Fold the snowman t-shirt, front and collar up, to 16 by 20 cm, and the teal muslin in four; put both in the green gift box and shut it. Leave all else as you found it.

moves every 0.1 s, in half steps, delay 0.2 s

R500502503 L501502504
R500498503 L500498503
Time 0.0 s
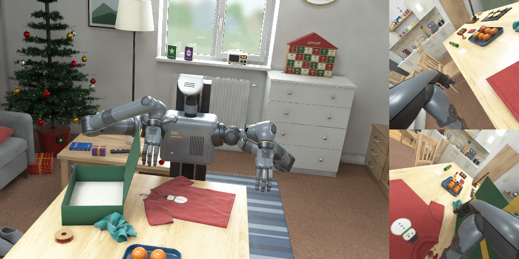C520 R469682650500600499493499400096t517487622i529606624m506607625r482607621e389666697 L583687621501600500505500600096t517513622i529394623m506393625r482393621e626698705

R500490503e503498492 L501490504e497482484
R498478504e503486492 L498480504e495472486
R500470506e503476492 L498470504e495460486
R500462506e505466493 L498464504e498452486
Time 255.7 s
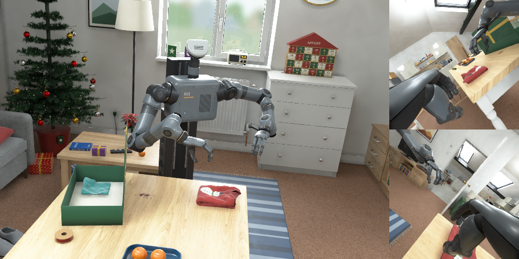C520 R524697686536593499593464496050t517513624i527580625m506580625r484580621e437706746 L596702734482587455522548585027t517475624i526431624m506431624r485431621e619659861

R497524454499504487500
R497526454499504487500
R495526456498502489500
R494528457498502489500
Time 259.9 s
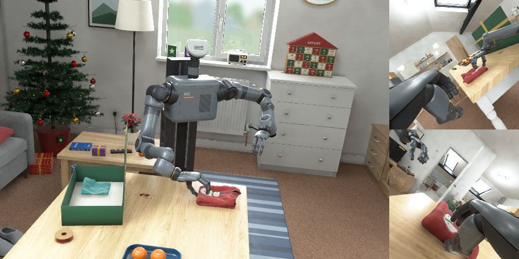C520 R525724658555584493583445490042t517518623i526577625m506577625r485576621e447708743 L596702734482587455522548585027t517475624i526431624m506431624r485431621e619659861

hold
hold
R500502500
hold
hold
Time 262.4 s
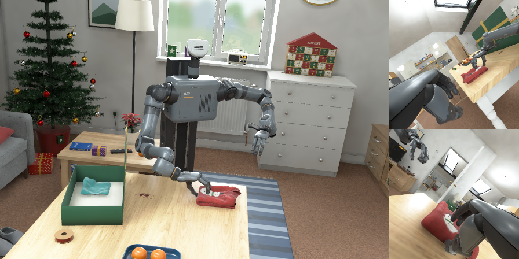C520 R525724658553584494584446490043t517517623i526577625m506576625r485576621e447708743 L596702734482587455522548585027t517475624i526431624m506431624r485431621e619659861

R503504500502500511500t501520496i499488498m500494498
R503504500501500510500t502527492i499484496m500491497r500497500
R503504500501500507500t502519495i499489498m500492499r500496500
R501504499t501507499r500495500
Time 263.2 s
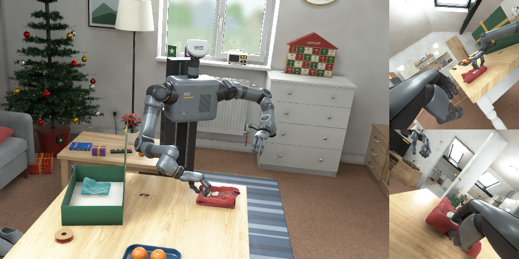C520 R526725658544590495589455489008t517539621i525562623m506565623r486564621e447706740 L596702734482587455522548585027t517475624i525431624m506431624r485431621e619659861

R503504500500500494500t500494502i500502501m500500501r500502500
R503504500500500494500t499493502i500503501m500501501r500503500
R501504499499500496500t499496502i500501501m500499501r500501500
R501504499499500496500t500501500m500499500r500496500
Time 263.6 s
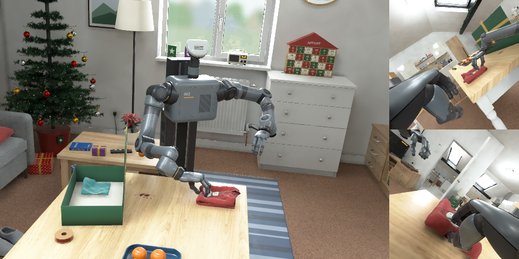C520 R527725658548588495587452489015t517532622i525564624m506565624r486564621e448707741 L596702734482587455522548585027t517475624i526431624m506431624r485431621e619659861

R503504500500500494500t501509498i500495499m500498499
R503504500500500494500t502517495i499491497m500496498r500496500
R503504500t502516495i499491497m500495499
Rt501511496r500498500
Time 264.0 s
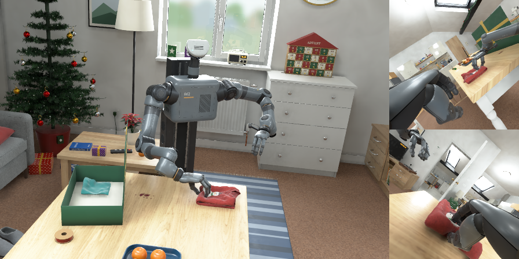C520 R527726658551586495585448490008t517537622i525561624m506562623r486560621e448707742 L596702734482587455522548585027t517475624i526431624m506431624r485431621e619659861

Rt501509497
Rt502517493i499489496m500495498r500498499
Rt503522490i499486495m500493497
Rt503522490
Rt503522490i499485495r500499500
Rm500493498r500498500
Rt504523489i499484494m500492497
Rr500498500
Rm500492497r500498500
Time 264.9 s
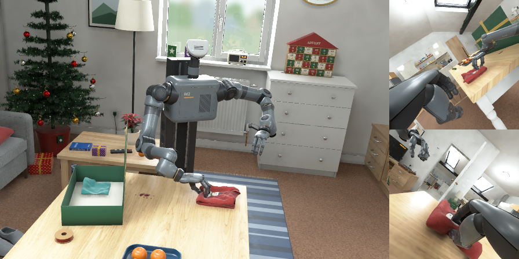C520 R528726658552585495585448490003t517540621i525560624m506560624r487556621e448707742 L596702734482587455522548585027t517475624i526431624m506431624r485431621e619659861

hold
R501498499i499484494
R501492499m500492497
R501486499t504524489
R501482501500500503500i499484494
R501480501i499483494m500492497r500499500
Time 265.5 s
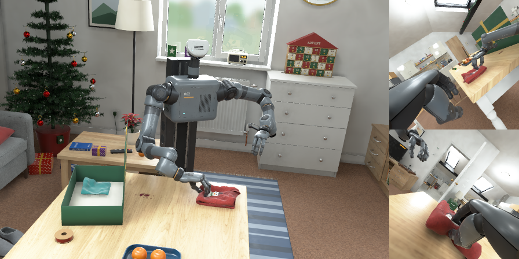C520 R528724658552585495585448490003t517540621i525560624m506559624r487556621e448707741 L596702734482587455522548585027t517475624i525431624m506431624r485431621e619659861

R503480500500500503500
R501478499500500503500m500491496r500498500
R501476499501500504500t504525488i499482493
R504474499m500491496
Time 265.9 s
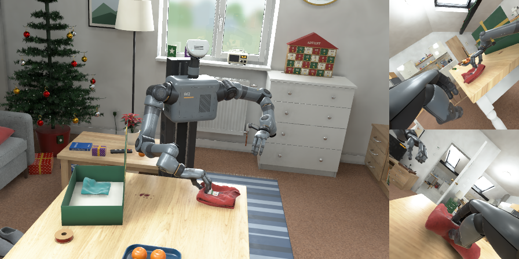C520 R528719658550587494586450490003t517540622i525559625m506559624r487555621e448706740 L596702734482587455522548585027t517475624i526431624m506431624r485431621e619659861

R504472499500500503500
R503472500500500506500
R503472500
R506470500501500504500
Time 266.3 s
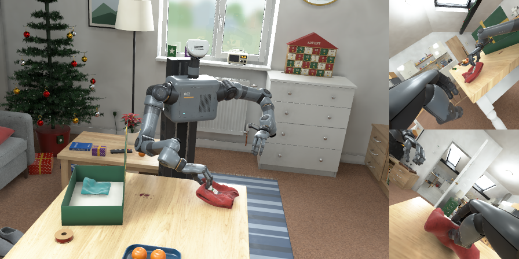C520 R529711658546588495588453489003t517540622i525559625m506559624r487554621e447705738 L596702734482587455522548585027t517475624i526431624m506431624r485431621e619659861

R506468500501500504500
R507468499500498506500
R508468500501498507500
R510466502501500507500
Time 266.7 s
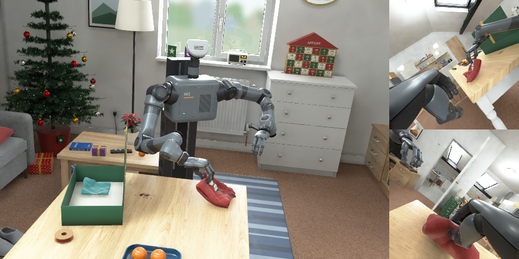C520 R530705658544590495589456490003t517540622i525559625m506559624r487554621e448703734 L596702734482587455522548585027t517475624i526431624m506431624r485431621e619659861

R508468500500500506500m500491496
R508466500500500506500
R507468502501500507500
R507466502501500507500
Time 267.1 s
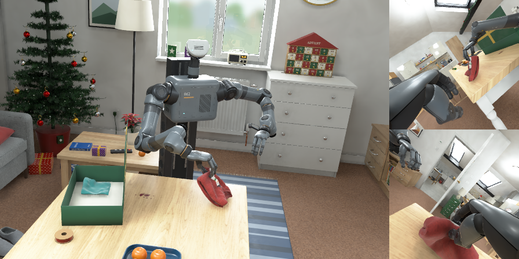C520 R532698658539592496591461489003t516540622i525559625m506559624r487554621e448700730 L596702734482587455522548585027t517475624i525431624m506431624r485431621e619659861

R505468503501500507500
R504468504501500507500
R503468503501500504500
R501468504501500504500
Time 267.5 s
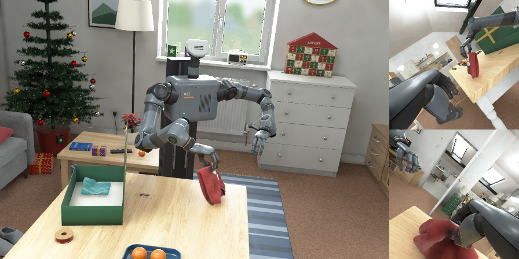C520 R533689659533594496594466489003t516540622i525559625m506559624r487554621e449696726 L596702734482587455522548585027t517475624i526431624m506431624r485431621e619659861

R501470504501500507500
R500472506501500507500
R501472507500500506500
R501474507500500506500
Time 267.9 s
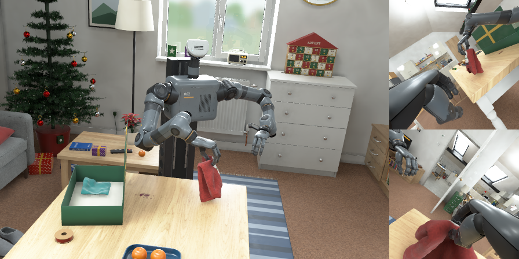C520 R533683660530595497595470489003t516540622i525559625m506559624r487554621e450693722 L596702734482587455522548585027t517475624i526431624m506431624r485431621e619659861

R500474508501500504500
R500476508501500504500e512486487
R498478507501500504500
R500478508500498506500
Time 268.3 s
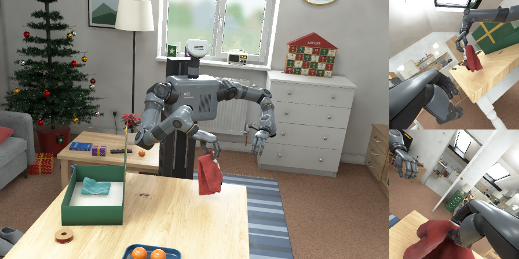C520 R533677662526596497596474488003t516540622i525559625m506559624r487554621e451690720 L596702734482587455522548585027t517475624i526431624m506431624r485431621e619659861

R498480507500500506500
R498482507501500504500
R498484507
R498490504500500503500
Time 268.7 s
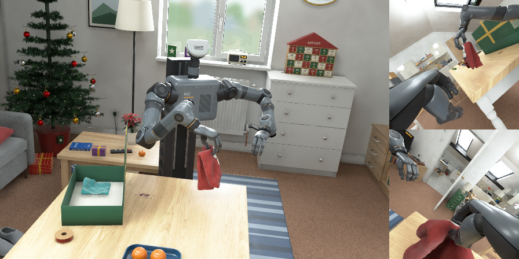C520 R533672664523597498597477489003t516540622i525559625m506559624r487554621e452688718 L596702734482587455522548585027t517475624i526431624m506431624r485431621e619659861

R499496501
hold
hold
hold
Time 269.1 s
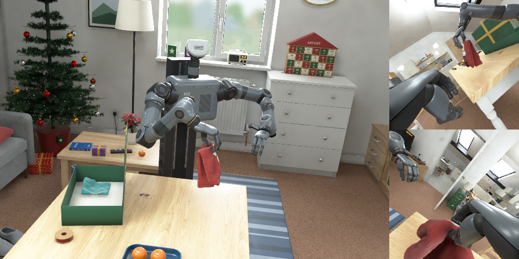C520 R532671664521598498597479488003t516540622i525559625m506559624r487554621e452687717 L596702734482587455522548585027t517475624i526431624m506431624r485431621e619659861

hold
hold
hold
hold
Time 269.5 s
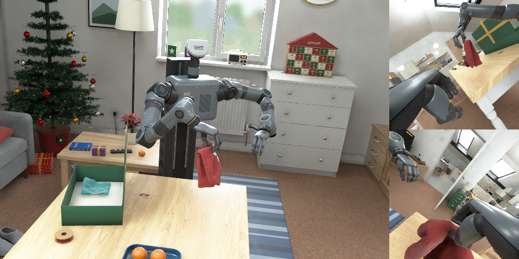C520 R532671664521598498597478489003t516540622i525559625m506559624r487554621e452687717 L596702734482587455522548585027t517475624i526431624m506431624r485431621e619659861

hold
hold
hold
hold
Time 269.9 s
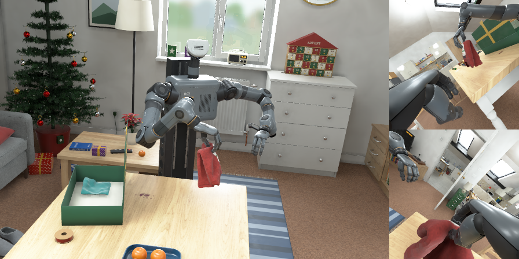C520 R532671664521598498597478489003t516540622i525559625m506559624r487554621e452687717 L596702734482587455522548585027t517475624i525431624m506431624r485431621e619659861

hold
hold
hold
hold
hold
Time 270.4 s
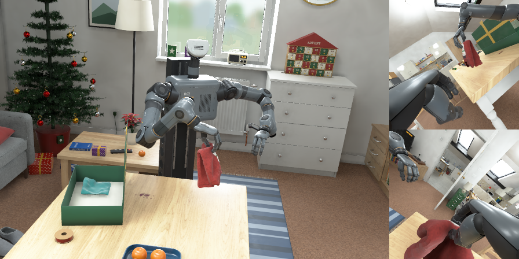C520 R532671664521598498597478489003t516540622i525559625m506559624r487554621e452687717 L596702734482587455522548585027t517475624i526431624m506431624r485431621e619659861

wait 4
R495500510
R492496518
R490494525
R487492528501502499500
R486490529
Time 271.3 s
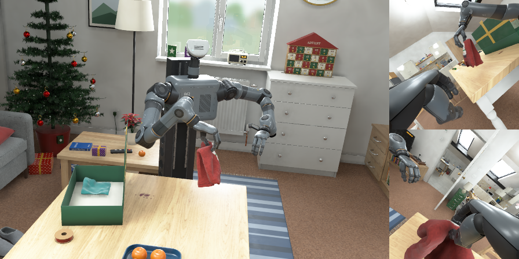C520 R531670668521598498597479489003t516540622i525559625m506559624r487554621e451688718 L596702734482587455522548585027t517475624i526431624m506431624r485431621e619659861

R484490533
R484490536500500500500
R482492537
R482490537500502500500
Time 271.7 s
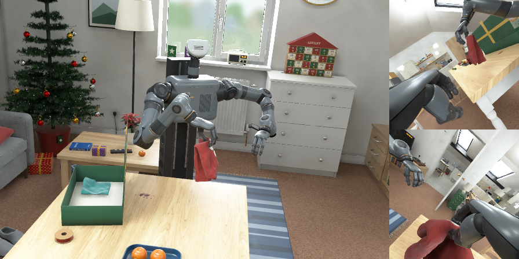C520 R528667675522597498597478487003t516540622i525559625m506559624r487554621e448690720 L596702734482587455522548585027t517475624i526431624m506431624r485431621e619659861

R484490539
R482488540501500499500
R481488539500500497500
R482488537
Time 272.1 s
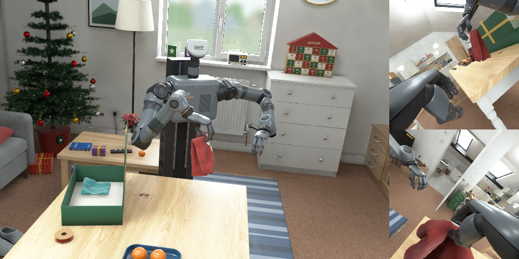C520 R523664684523597497596477487003t516540622i525559625m506559624r487554621e445692723 L596702734482587455522548585027t517475624i526431624m506431624r485431621e619659861

R482490537500502500500
R484490536
R485492535e484496501
R487492530e473490497
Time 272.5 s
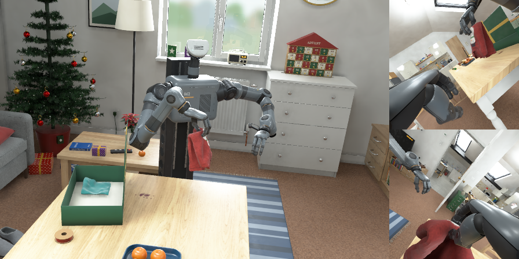C520 R520661693524597496596476486002t516540622i525559625m506559624r487554621e442694726 L596702734482587455522548585027t517475624i525431624m506431624r485431621e619659861

R487492528501500499500e476490497
R487494525501502499500
R490496522
hold
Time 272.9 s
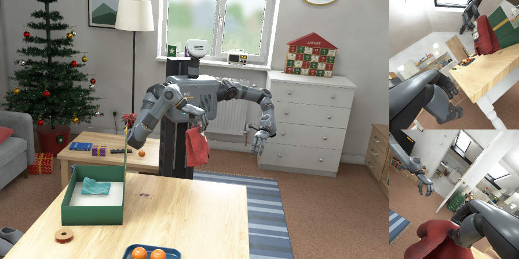C520 R517660698524597497596475485002t516540622i525559625m506559624r487554621e437693727 L596702734482587455522548585027t517475624i526431624m506431624r485431621e619659861

hold
hold
R500502500
hold
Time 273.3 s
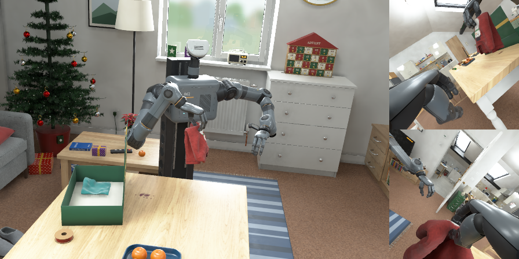C520 R517659699524597497596476485002t516540622i525559625m506559624r487554621e436694727 L596702734482587455522548585027t517475624i526431624m506431624r485431621e619659861

hold
hold
B500500498
B500500490
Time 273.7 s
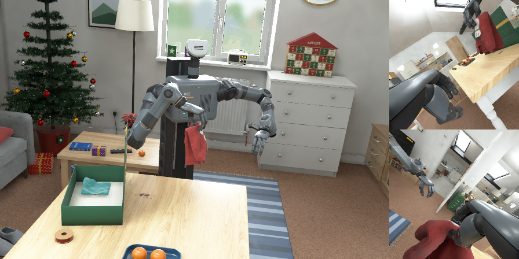C520 R517659699524597497596476485002t516540622i525559625m506559624r487554621e437694727 L596702734482587455522548585027t517475624i525431624m506431624r485431621e619659861

B500500478
R497502500 L499502499 B500500463
L497502497 B500500452
R496504498 B500500442
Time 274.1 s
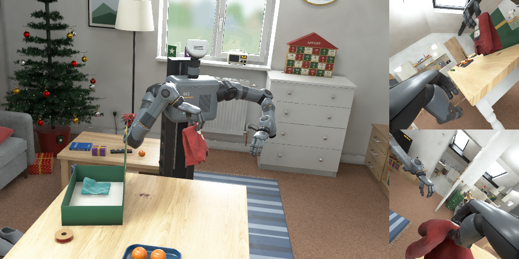C520 R510659699524597495595476479002t516540622i525559625m506559624r487554621e431694731 L591702729479587456527548583027t517475624i526431624m506431624r485431621e621659854

L499502499 B500500436
R499502501 B500500429
B500500426
B500500425
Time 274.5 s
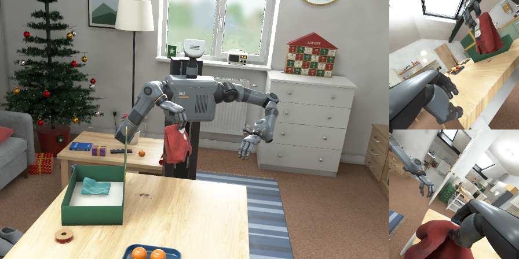C520 R483659700522597490588476459002t515540622i525559624m506559624r487554621e416694746 L569702710470587462545548575027t517475624i526431624m506431624r485431621e627659830

B500500426
B500500428
B500500434
B500500443
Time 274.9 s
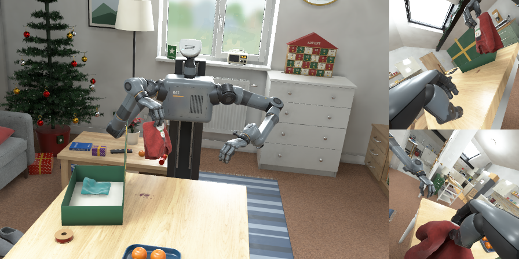C520 R460659705520597486578476442002t515540622i525558624m506559624r487554621e403694767 L547702699463587468559548565027t517475624i526431624m506431624r485431621e626659801

B500500453
B500500464
B500500475
R503502500 B500500488
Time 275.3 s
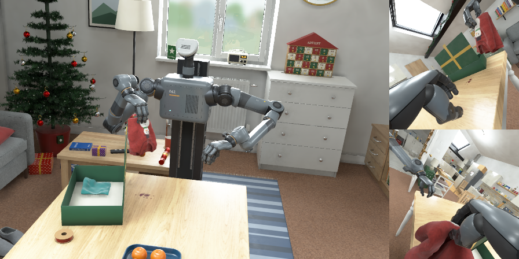C520 R444659713518597483568476431002t515540622i525558624m506559624r487554621e396694783 L528702693459587474568548556027t517475624i526431624m506431624r485431621e623659782

R504502499 L503502500
hold
hold
hold
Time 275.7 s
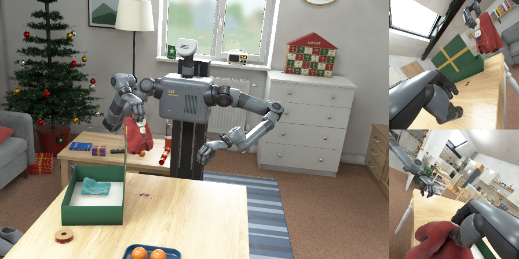C520 R442659714517597483567476430002t515540622i525558624m506559624r487554621e395694785 L526702693458587475569548554027t517475624i526431624m506431624r485431621e622659780

hold
hold
hold
hold
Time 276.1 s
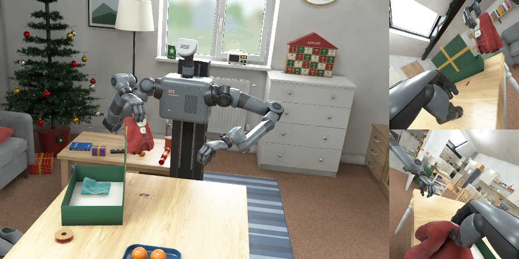C520 R442659714517597483567476430002t515540622i525558624m506559624r487554621e396694784 L526702693458587475569548554027t517475624i526431624m506431624r485431621e622659780

hold
hold
hold
hold
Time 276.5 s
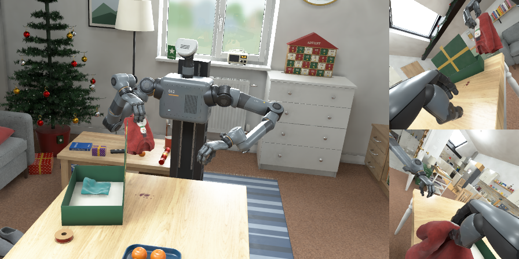C520 R442659714517597483567476430002t515540622i525558624m506559624r487554621e396694784 L526702693458587475569548554027t517475624i526431624m506431624r485431621e622659780

hold
hold
hold
hold
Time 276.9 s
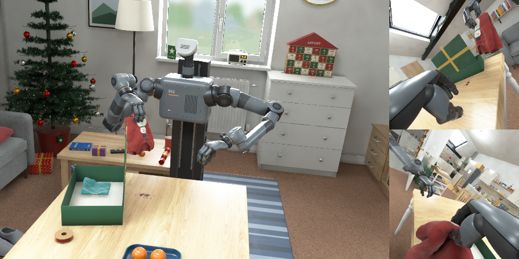C520 R442659714517597483567476430002t515540622i525558624m506559624r487554621e396694785 L526702693458587475569548554027t517475624i526431624m506431624r485431621e622659780

hold
hold
hold
hold
